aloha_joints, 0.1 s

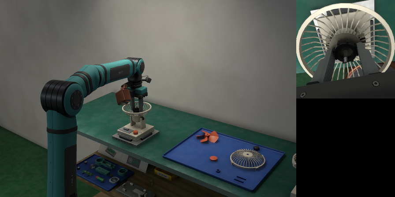R joints -27 8 92 0 80 -168, 657 310 149, 0 0 -100, 26 -97 0, 40. Camera -291 -1006 863, 57 73 -38, 78 -63 -5
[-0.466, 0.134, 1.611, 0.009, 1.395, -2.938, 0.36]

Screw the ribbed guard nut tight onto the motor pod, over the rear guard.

[-0.467, 0.136, 1.611, 0.007, 1.394, -2.841, 0.27]
